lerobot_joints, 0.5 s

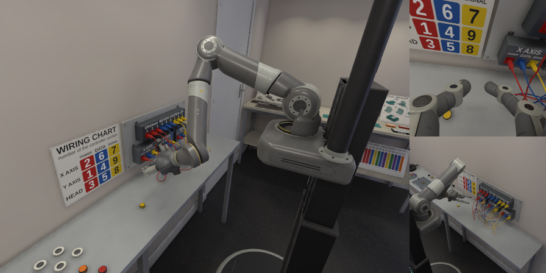R joints 4 65 37 127 62 -96 83, 604 180 999, 85 -11 -52, -6 -99 11, 22, tips 0 -24 176, 30 124 157, 0 22 178, -30 122 159. Torso joints 953. Base. Camera 68 831 1523, 36 -84 -41, -91 -42 6
{"j1.pos": 3.7, "j2.pos": 65.1, "j3.pos": 37.1, "j4.pos": 126.5, "j5.pos": 62.2, "j6.pos": -95.7, "j7.pos": 83.0, "grip.pos": 14, "thumb_x.pos": 0.0, "thumb_y.pos": -23.7, "thumb_z.pos": 175.8, "index_x.pos": 30.3, "index_y.pos": 124.1, "index_z.pos": 157.1, "middle_x.pos": 0.0, "middle_y.pos": 21.6, "middle_z.pos": 178.3, "ring_x.pos": -30.3, "ring_y.pos": 122.5, "ring_z.pos": 159.0, "t1.pos": 952.7, "forward.pos": 0.0, "left.pos": 0.0, "turn_left.pos": 0.0}

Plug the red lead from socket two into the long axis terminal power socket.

{"j1.pos": 7.6, "j2.pos": 54.7, "j3.pos": 49.5, "j4.pos": 131.4, "j5.pos": 71.6, "j6.pos": -76.0, "j7.pos": 65.0, "grip.pos": 24, "thumb_x.pos": 0.0, "thumb_y.pos": -31.5, "thumb_z.pos": 175.8, "index_x.pos": 30.3, "index_y.pos": 124.4, "index_z.pos": 156.9, "middle_x.pos": 0.0, "middle_y.pos": 28.9, "middle_z.pos": 178.3, "ring_x.pos": -30.3, "ring_y.pos": 125.4, "ring_z.pos": 156.2, "t1.pos": 952.4, "forward.pos": 0.2, "left.pos": 0.0, "turn_left.pos": 0.0}
